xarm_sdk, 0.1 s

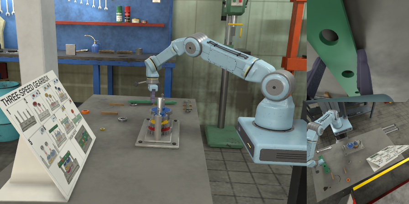R 597 -397 19, 0 12 -99, 17 -98 -12, 51. Base. Camera 494 1226 448, 6 -96 -26, -100 -6 2
arm.set_servo_cartesian([596.7, -396.7, 19.3, -173.4, -1.3, 9.8])
arm.set_gripper_position(607)
base.move(0.0, 0.0, 0.0)

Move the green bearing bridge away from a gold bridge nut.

arm.set_servo_cartesian([597.5, -371.6, 38.6, -175.0, -1.0, 9.9])
arm.set_gripper_position(492)
base.move(0.0, 0.1, 0.0)
